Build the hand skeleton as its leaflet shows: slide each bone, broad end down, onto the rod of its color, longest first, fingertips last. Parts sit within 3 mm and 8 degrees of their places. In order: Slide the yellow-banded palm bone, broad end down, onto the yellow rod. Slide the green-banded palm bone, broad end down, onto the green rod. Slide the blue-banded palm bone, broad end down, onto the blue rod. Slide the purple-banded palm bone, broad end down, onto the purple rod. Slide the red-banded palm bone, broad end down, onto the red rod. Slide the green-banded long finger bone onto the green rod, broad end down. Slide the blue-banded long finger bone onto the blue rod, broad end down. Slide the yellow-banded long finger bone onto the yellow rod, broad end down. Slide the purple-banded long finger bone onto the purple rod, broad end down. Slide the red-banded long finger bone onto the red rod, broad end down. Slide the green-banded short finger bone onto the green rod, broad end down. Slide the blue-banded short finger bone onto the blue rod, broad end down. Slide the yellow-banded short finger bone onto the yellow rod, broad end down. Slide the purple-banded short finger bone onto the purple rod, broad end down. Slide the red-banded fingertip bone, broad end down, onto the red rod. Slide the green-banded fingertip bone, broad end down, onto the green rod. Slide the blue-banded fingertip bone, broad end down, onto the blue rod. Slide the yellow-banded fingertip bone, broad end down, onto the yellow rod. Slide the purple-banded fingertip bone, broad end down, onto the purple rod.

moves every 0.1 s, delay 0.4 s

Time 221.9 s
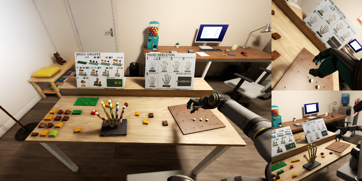C538 R593629363495600502500498600022t512522605i520557605m506557606e584569262

R555531504
R545528503500500502500
R529523502500500501500
R517516501
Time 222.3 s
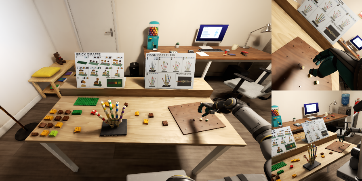C538 R613638364490599501499499600022t512522605i520557605m506557606e593581266

R507510501500500500500
hold
hold
hold
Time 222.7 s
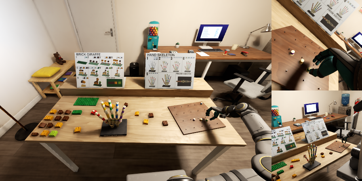C538 R629649365486599500498500600022t512522605i520557605m506557606e599594273

hold
hold
hold
hold
hold
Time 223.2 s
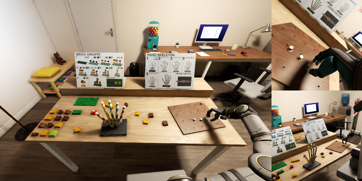C538 R631651365486599500498500600022t512522605i520557605m506557606e599596274

R499499500
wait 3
R496505501
R493510502
R492513502
R493512502
R495508501
hold
